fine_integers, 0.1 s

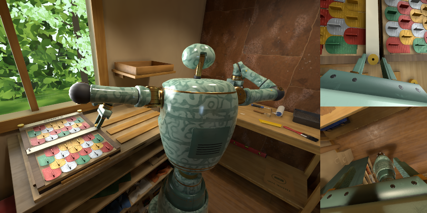R 337 -431 240, 0 1 -100, -86 -50 -1, 110. L 222 555 81, -20 46 -86, 92 40 0, 42. Base. Camera -611 336 567, 90 -19 -40, -18 -98 6
33712,-43117,24046,-27159,15632,-14,11000,22222,55454,8062,-14606,-22364,-4013,4198,0,0,0

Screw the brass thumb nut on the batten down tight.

33714,-43135,24030,-27158,15632,-11,11000,22264,55530,8006,-14563,-22727,-3708,4198,-16,-2,3
